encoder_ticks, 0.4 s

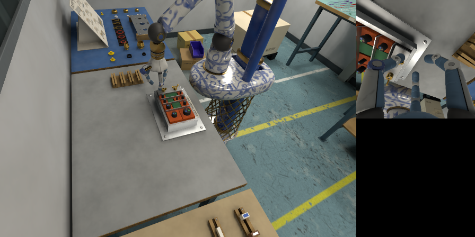R joints -36 18 -23 112 9 51 98, 452 113 92, 0 0 -100, 0 -100 0, 47, tips 0 -35 148, 26 15 146, -25 15 146. Torso joints 529. Base. Camera 646 827 705, -27 -59 -77, -94 34 7
1637,2257,1781,3325,2154,2629,3161,47,0,-35,148,26,15,146,-25,15,146,529,0,0,2048

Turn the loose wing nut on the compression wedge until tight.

1604,2209,1781,3393,2129,2605,3203,43,0,-29,146,27,15,146,-25,15,146,529,0,0,2048
